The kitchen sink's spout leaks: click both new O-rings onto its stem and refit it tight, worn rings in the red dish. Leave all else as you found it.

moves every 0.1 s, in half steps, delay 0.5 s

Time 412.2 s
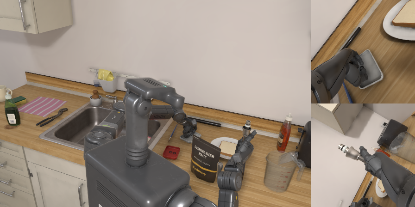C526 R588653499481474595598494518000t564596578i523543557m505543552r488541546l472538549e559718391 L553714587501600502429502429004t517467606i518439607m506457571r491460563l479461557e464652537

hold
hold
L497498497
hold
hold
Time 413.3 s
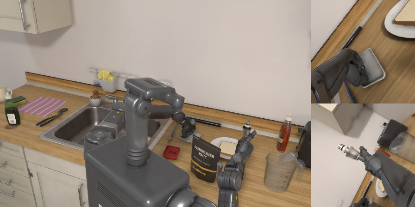C526 R587653499481474595598494518000t564596578i523543557m505543552r488541546l472538549e559718391 L551714588501600502429502429007t517469606i518437607m506457573r490460565l479461559e463652537

Lt500499500i500501500m500500498
Lr500499499
hold
Lt500499500l500499499
Li500501500
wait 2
L499496499t500499500
L497496500
L496496501
Li500501500
hold
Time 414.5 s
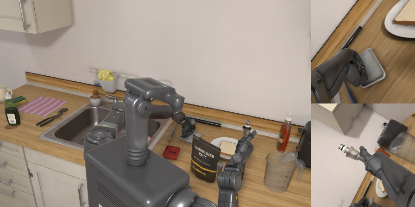C526 R587653499481474595598494518000t564596578i523543557m505543552r488541546l472538549e559718391 L551714588501600502429502429005t518467606i518439607m506456571r490459563l479460557e463652537

hold
L499496499
L497498500
hold
L499498499
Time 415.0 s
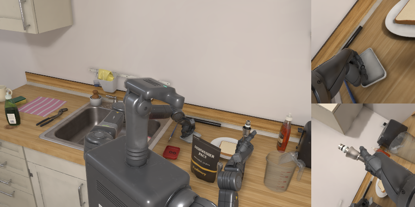C526 R587653499481474595598494518000t564596578i523543557m505543552r488541546l472538549e559718391 L551714588501600502429502429004t518467606i518439607m506456571r490459563l479460557e463652537

L497498500l500501501
Lm500500501
hold
hold
Lr500501501
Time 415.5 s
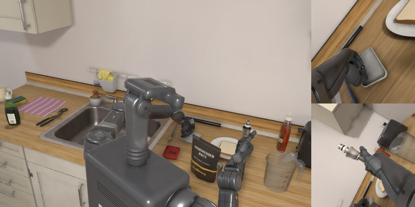C526 R587653499481474595598494518000t564596578i523543557m505543552r488541546l472538549e559718391 L550714589501600502429502429004t518467606i518439607m506456571r490459563l479460557e463652537

Lt500501500i500499500m500500501l501500501
L499496499t500502500i500498500m500500502r500500502l500500502
Lt500503501m500500502r500500502l500500502
Lt500502501i499498501m500500502
L497496497
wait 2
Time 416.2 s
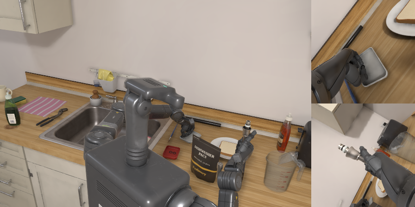C526 R587653499481474595598494518000t564596578i523543557m505543552r488541546l472538549e559718391 L550714589501600502429502429003t518466606i518439607m506457572r490460564l479461558e462652537

L499498499
hold
hold
hold
hold
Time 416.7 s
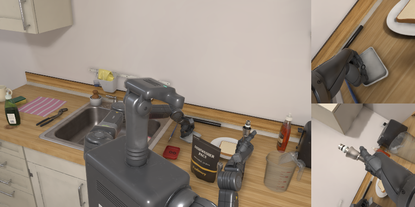C526 R587653499481474595598494518000t564596578i523543557m505543552r488541546l472538549e559718391 L550714589501600502429502429007t517469606i518437608m506457574r490460566l478461560e462652537

hold
hold
Li500501500
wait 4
L501498496
hold
Li500499500
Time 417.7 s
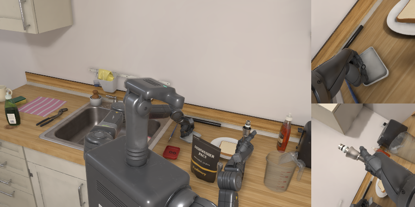C526 R587653499481474595598494518000t564596578i523543557m505543552r488541546l472538549e559718391 L549714589501600502429502429007t518469606i518437608m506457574r490460566l478461560e462652537

hold
hold
L500496497t500495500i500505500
hold
Li501505500
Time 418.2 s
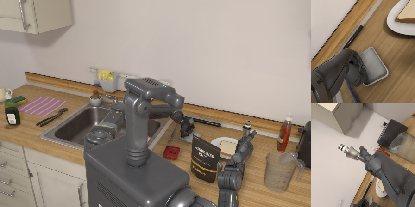C526 R587653499481474595598494518000t564596578i523543557m505543552r488541546l472538549e559718391 L549714589501600502429502429007t517469606i518438608m506457574r490460566l478461560e462652537

Lt500501499i500501499
Lm500500498r500500499l501500499
Lt500500499i500501499r500500498l501500498
Lm500500498
hold
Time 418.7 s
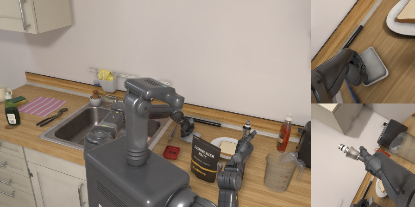C526 R587653499481474595598494518000t564596578i523543557m505543552r488541546l472538549e559718391 L550714589501600501429502429003t517466607i518440608m506457574r490460566l478461560e462652537

Lm500500499
hold
hold
Ll500499499
hold
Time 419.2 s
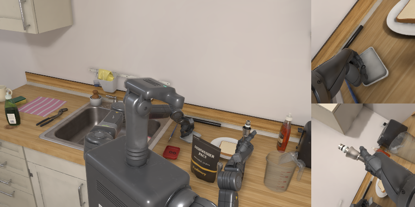C526 R587653499481474595598494518000t564596578i523543557m505543552r488541546l472538549e559718391 L549714589501600502429502429002t517466606i518441607m507457572r490460564l479461558e462652537

Lr500500499
hold
hold
Lt500501500i500498500m500500501r500500501l500501501
Lt500503501i499496501m500500502r500500502l500500502
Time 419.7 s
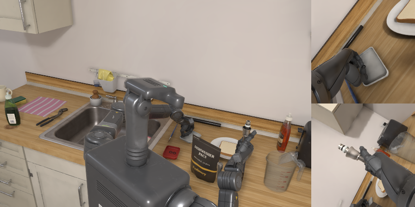C526 R587653499481474595598494518000t564596578i523543557m505543552r488541546l472538549e559718391 L549714589501600502429502429002t517466606i518442607m507457572r490460564l479461558e462652537

Li499496501r500500502l500500502
Lm500500502r500500502
Lt500501500i500499500
hold
hold
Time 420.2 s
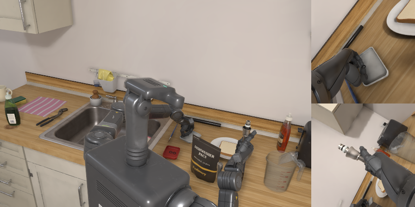C526 R587653499481474595598494518000t564596578i523543557m505543552r488541546l472538549e559718391 L549714589501600502429502429002t517466606i518441607m507457572r490460563l479460557e462652537

hold
hold
L500498497
hold
hold
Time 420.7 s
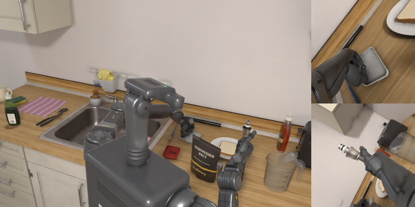C526 R587653499481474595598494518000t564596578i523543557m505543552r488541546l472538549e559718391 L549714589501600502429502429007t517469606i518437608m507457574r490460566l478460559e462652537

hold
L500500497
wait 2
Lt500495500i500505500
hold
Li500505500
Lt500501499i500501499m500500499
Lt500501499m500500498r500500498l500500499
Lt500500499i500501499m500500497r500500497l500500498
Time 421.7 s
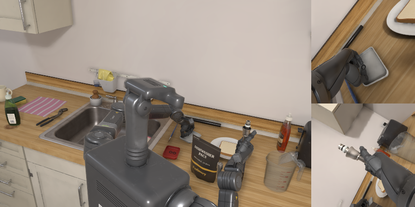C526 R587653499481474595598494518000t564596578i523543557m505543552r488541546l472538549e559718391 L550714589501600502429502429007t517469606i518437608m507457574r490460566l478460559e462652537

Li500501500m500500497
Lm500500497r500499498l501500498
Lr500499498
L500500497
Ll500500499
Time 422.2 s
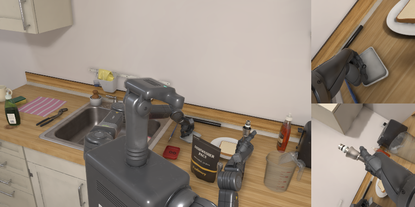C526 R588653499481474595598494518000t564596578i523543557m505543552r488541546l472538549e559718391 L550714589501600502429502429002t517466606i518442607m507457573r490460566l478460559e462652537

hold
Li500501500
hold
hold
L500496497
